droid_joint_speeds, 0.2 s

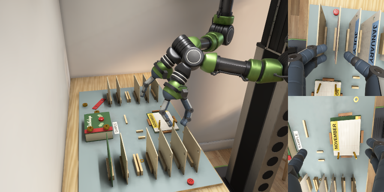R joints -37 -7 105 148 65 39, 445 -43 979, 10 -11 -99, -100 -1 -10, 120, tips 0 -69 145, 12 68 146, -12 68 147. L joints -23 -11 108 146 66 21, 437 180 978, 1 37 -93, 100 0 0, 33, tips 0 25 144, 12 -26 146, -12 -26 146. Torso joints 817. Base. Camera 726 867 1484, -21 -85 -48, -97 23 1

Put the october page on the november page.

[-0.21, -0.18, 0.04, -0.14, -0.24, 0.48, 0.05, 0.000, 0.000, 0.000, 0.000, 0.000, 0.000, 0.000, 0.000, 0.000, 0.16, -0.01, -0.06, -0.10, -0.08, -0.19, 0.70, 0.000, 0.033, 0.007, 0.000, -0.021, 0.004, 0.000, -0.022, 0.004, 0.000, 0.000, 0.000, 0.00]
